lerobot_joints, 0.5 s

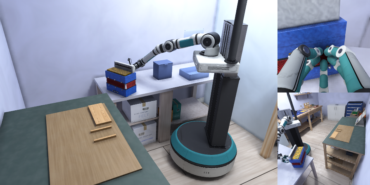R joints 32 98 31 86 76 22, 798 -180 791, 65 74 -20, 26 -46 -85, 16, tips 0 -16 147, 14 -5 146, 10 13 147, -9 13 146, -15 -5 146. Torso joints 693. Base. Camera 403 1655 1510, 12 -89 -44, -99 -12 -1
{"j1.pos": 32.4, "j2.pos": 98.2, "j3.pos": 31.2, "j4.pos": 86.4, "j5.pos": 75.8, "j6.pos": 22.0, "grip.pos": 10, "thumb_x.pos": 0.0, "thumb_y.pos": -16.2, "thumb_z.pos": 146.5, "index_x.pos": 14.4, "index_y.pos": -4.8, "index_z.pos": 146.1, "middle_x.pos": 9.8, "middle_y.pos": 12.8, "middle_z.pos": 146.7, "ring_x.pos": -9.5, "ring_y.pos": 13.1, "ring_z.pos": 146.2, "little_x.pos": -15.2, "little_y.pos": -5.1, "little_z.pos": 146.3, "t1.pos": 693.0, "forward.pos": 0.0, "left.pos": 0.0, "turn_left.pos": 0.0}

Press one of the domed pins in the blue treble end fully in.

{"j1.pos": 32.7, "j2.pos": 98.3, "j3.pos": 31.2, "j4.pos": 86.2, "j5.pos": 76.0, "j6.pos": 22.0, "grip.pos": 10, "thumb_x.pos": 0.0, "thumb_y.pos": -16.6, "thumb_z.pos": 146.7, "index_x.pos": 15.3, "index_y.pos": -5.2, "index_z.pos": 146.7, "middle_x.pos": 9.8, "middle_y.pos": 12.6, "middle_z.pos": 146.7, "ring_x.pos": -9.5, "ring_y.pos": 13.1, "ring_z.pos": 146.2, "little_x.pos": -15.3, "little_y.pos": -5.2, "little_z.pos": 147.1, "t1.pos": 693.0, "forward.pos": 0.0, "left.pos": 0.0, "turn_left.pos": 0.0}
